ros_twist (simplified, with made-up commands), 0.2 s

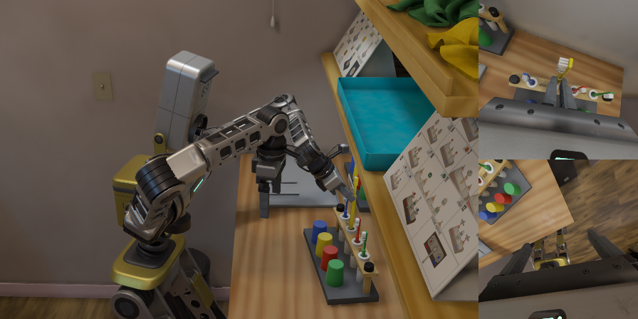R 368 -167 1230, 0 0 -100, 0 -100 0, 110. L 532 176 1072, 61 26 -74, 38 -93 -2, 8. Base. Camera 633 -1291 1932, -26 85 -46, 96 29 -1

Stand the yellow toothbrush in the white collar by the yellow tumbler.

right_twist: {linear: {x: 0.000, y: 0.000, z: 0.000}, angular: {x: 0.00, y: 0.00, z: 0.00}}
right_gripper: {position: 0.110}
left_twist: {linear: {x: 0.000, y: 0.001, z: -0.024}, angular: {x: 0.00, y: 0.00, z: 0.00}}
left_gripper: {position: 0.005}
cmd_vel: {linear: {x: 0.000, y: 0.000}, angular: {z: 0.00}}
